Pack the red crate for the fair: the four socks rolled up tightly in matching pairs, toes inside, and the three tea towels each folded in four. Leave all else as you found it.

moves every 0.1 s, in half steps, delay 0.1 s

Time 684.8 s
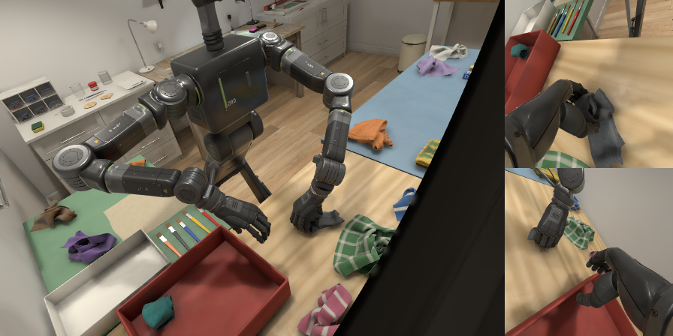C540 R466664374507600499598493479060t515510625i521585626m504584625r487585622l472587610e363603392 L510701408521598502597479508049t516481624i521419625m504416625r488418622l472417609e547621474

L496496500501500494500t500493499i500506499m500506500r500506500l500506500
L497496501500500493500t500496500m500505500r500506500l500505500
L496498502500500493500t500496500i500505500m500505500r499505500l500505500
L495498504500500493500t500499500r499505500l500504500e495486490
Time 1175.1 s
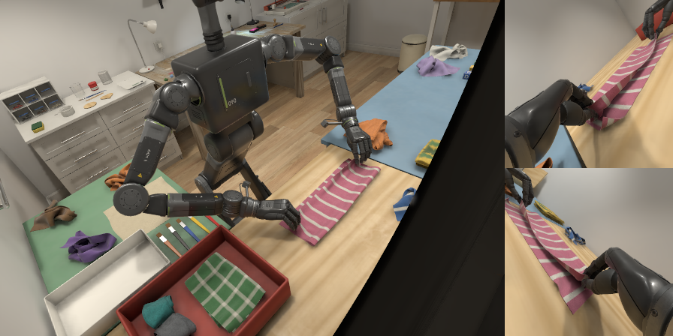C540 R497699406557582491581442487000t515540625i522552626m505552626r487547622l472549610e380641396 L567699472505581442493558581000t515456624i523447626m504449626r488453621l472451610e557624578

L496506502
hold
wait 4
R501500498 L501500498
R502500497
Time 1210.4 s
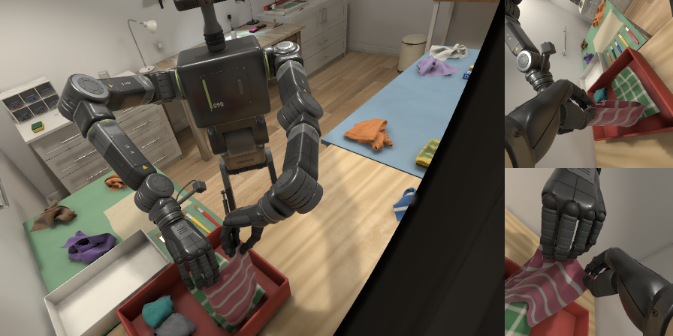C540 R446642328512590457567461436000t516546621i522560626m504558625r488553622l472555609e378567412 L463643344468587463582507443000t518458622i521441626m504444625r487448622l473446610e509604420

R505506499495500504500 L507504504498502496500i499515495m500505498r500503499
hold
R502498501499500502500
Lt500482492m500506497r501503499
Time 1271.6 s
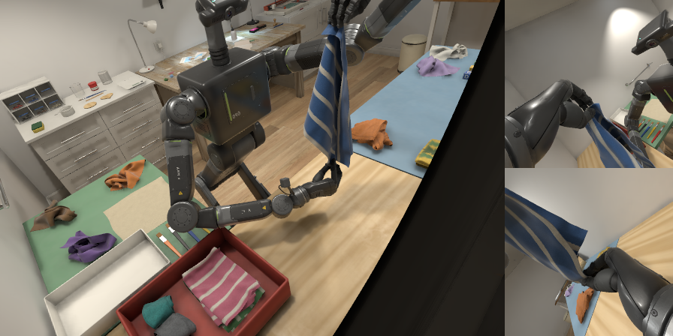C540 R534663430547483586588500452000t516541626i526549625m505550627r488547622l473549609e412667397 L535553427433573485571569516000t517455622i521441626m504444625r488448622l473446609e558588482

hold
Rm500491495
R501498503e502496497
Re504486486
Re506476478
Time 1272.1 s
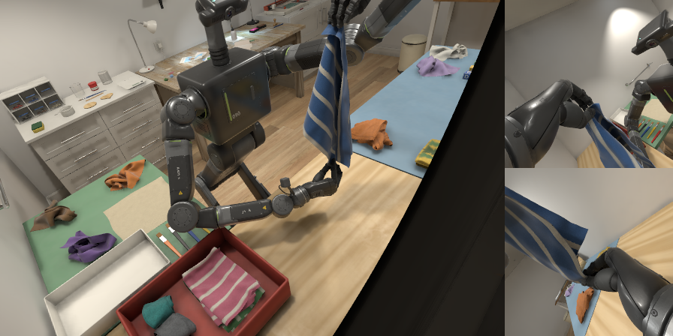C540 R534663431547483586588500452000t516541626i526550625m504550627r488547622l473549609e413666397 L535553427433573485571569516000t517455622i521441626m504444625r488448622l473446609e558588482

Re506474475
Re507472476
Re509472477
Re509470477
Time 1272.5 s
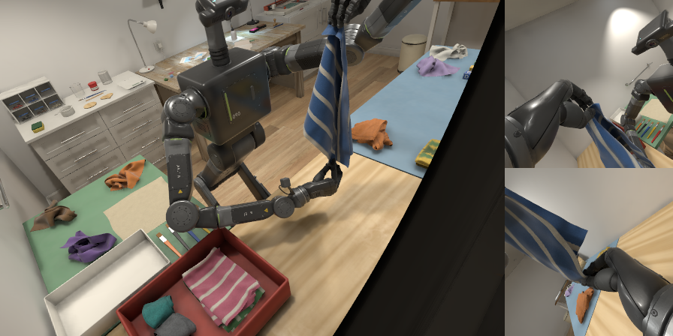C540 R534663430547483586588500452000t516541626i526549625m504550627r488547622l473549609e414661392 L535553427433573485571569516000t517455622i521441626m504444625r488448622l473446609e558588482

Re512470477
Re513468478
Re513466478
Re516462477
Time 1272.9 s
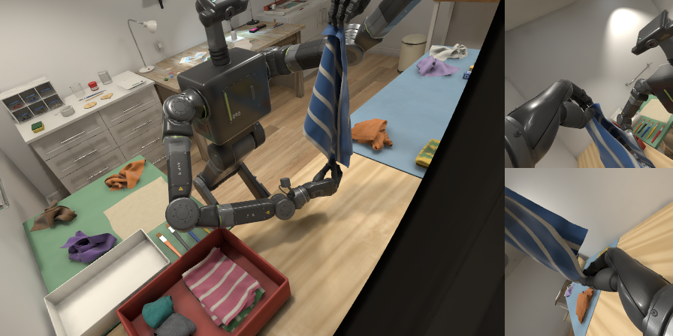C540 R534663431547483586588500452000t516541626i526549625m504550627r488547622l473549609e416655387 L535553427433573485571569516000t517455622i521441626m504444625r488448622l473446609e558588482

R499498502501500498500e521460477
R497496501e520460479 L500498504
R489490496496504502500e495472485 L506506513501496498500
R476480486491508507500e464482490 L518516525499490497500
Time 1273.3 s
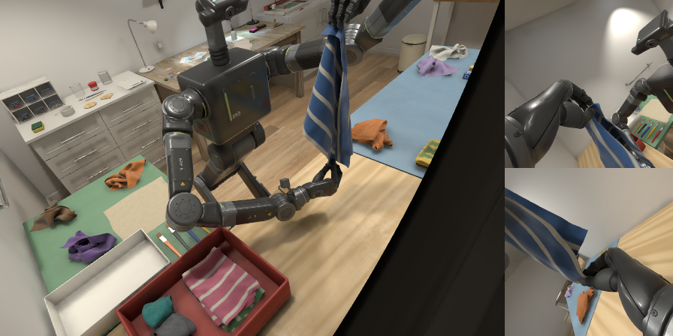C540 R533662430548482586587500452000t516541626i526549625m504550627r488547622l473549609e420647383 L535553427433573485571568517000t517455622i521441626m504444625r488448622l473446609e558588482

R463470476488512509500 L530526539500484496500
R454464468484514511500 L540534550502480497500
R448458462483518513500 L545540557502476497500
R448456462482518515500 L544544555503474495500
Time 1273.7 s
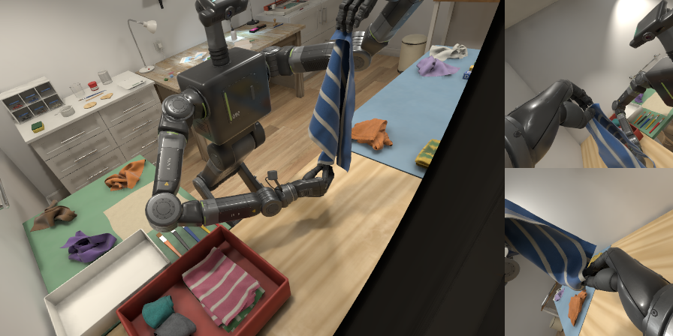C540 R526657424557495582582501443000t516541626i526549625m504550627r488547622l473549609e408643381 L542560435438575477570566526000t517455622i521441626m504444625r488448622l473446609e565597490

R455458470483516513500 L537540548501476494500
R463462476482516510500 L532534540501478494500
R467464478482514510500 L527532533502478497500e522532560
R471462475478510505500 L523534528502480497500
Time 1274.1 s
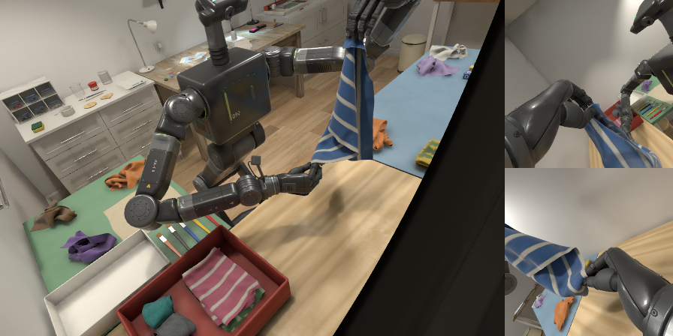C540 R517649417566511574575501433000t515541626i526549625m504549627r488547622l473549609e391648387 L550569444446578468567563540000t517455622i521441626m504443625r488448622l473446609e573607504

R474458477474502501500e475466492 L522538525502484497500
R477460479472494497500e479430473 L519536523502486497500
R480464483471490494500 L516532519504488498500
R484472484475490492500 L514526515503492499500
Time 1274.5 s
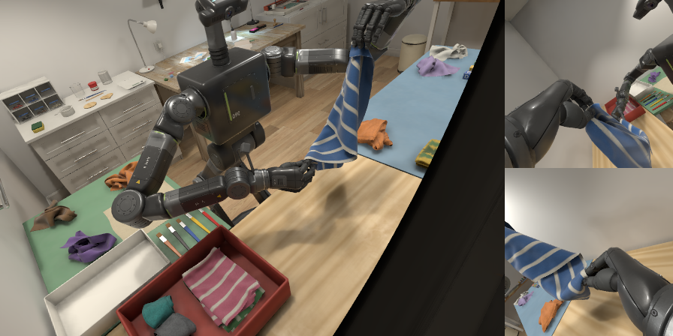C540 R512642412566525571575488435000t515541626i526549625m504549627r488547622l473549609e385642386 L555577449452579463563561549000t517455622i521441626m504443625r488448622l473446609e576614515

R487478483480492495500 L511518513501494498500
R489480484481494496500e491466495 L509516512501494498500
R487476487478490494500e488500504 L510518515501492498500
R485468486472488492500e488518509 L511524516501490498500
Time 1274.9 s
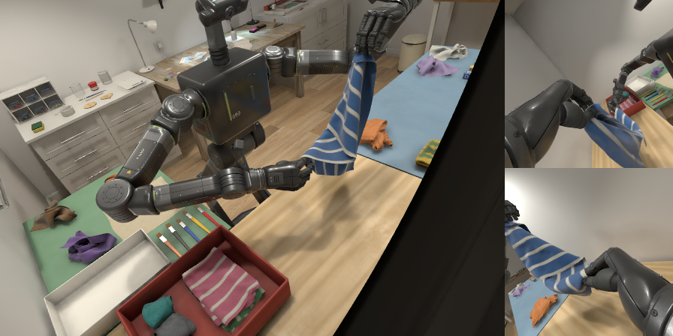C540 R509638408563534570578476442000t515542626i526549625m504549627r488547622l473549609e382628382 L558581451454580461561560553000t517455622i521441626m504443625r488448622l473446609e576618521

R483468485467488492500 L514528515502488497500
R484466484466488491500 L514528515504490498500
R486466485467486492500 L514528515503490499500
R488468486467486492500 L512528514501488498500
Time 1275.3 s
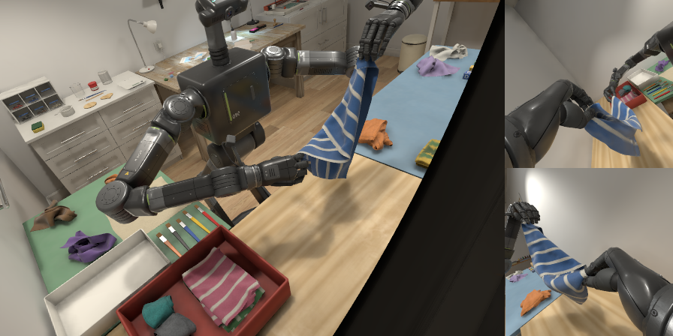C540 R506632404559546566580459457000t515542626i526549625m504549627r488547622l473549609e381631384 L561588454459582459557558558000t517455622i521441626m504443625r488448622l473446609e577622527

R489468487468486490500 L511528513502488497500
R490466489468488490500 L509528512502490497500
R491464488467488492500 L507530511501490498500
R493462489467488492500 L507532509501488498500
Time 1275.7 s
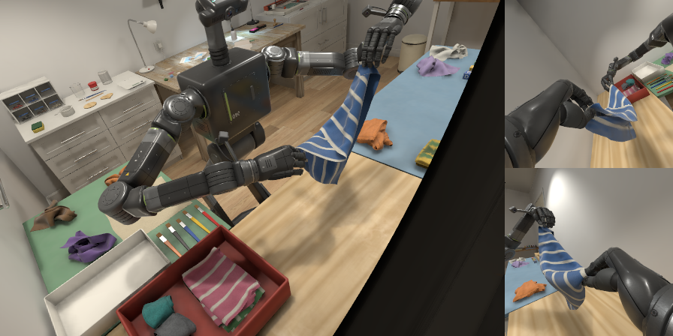C540 R503625401557557559580446476000t515542626i526549625m504550627r488547622l473549609e382632383 L564594457464583457553556564000t517455622i521441626m504443625r488448622l473446609e576626534

R495462492469488493500 L506534506504488498500
R496460495467488492500 L504538505504490498500
R496456495467488492500 L501540505501490498500e490514543
R498454496469488493500 L500542504501488498500e489516542
